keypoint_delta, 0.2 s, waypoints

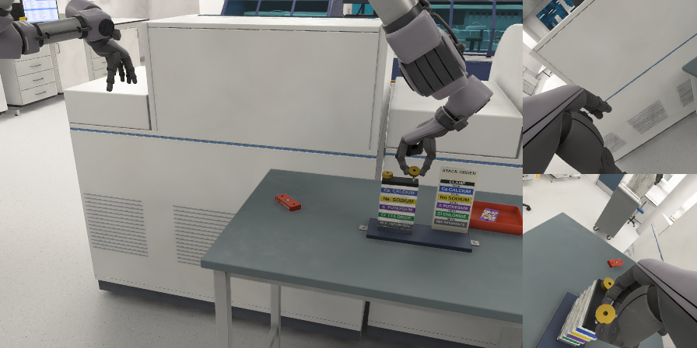R 385 440 1089, 1 100 1, -90 1 43, 21, tips 15 27 125, 22 64 126, 5 62 126, -12 41 60, -27 39 54. L -410 268 1347, 0 100 0, -27 0 -96, 96, tips 15 12 123, 26 -105 124, 5 -106 125, -16 -106 122, -40 -102 103. Base. Camera 628, 0 38 92, 100 1 0

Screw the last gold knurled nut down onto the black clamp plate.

R503499499483501522512500473t502515496i499492498m500496498r500501499l500501499 L500501500 B500500500
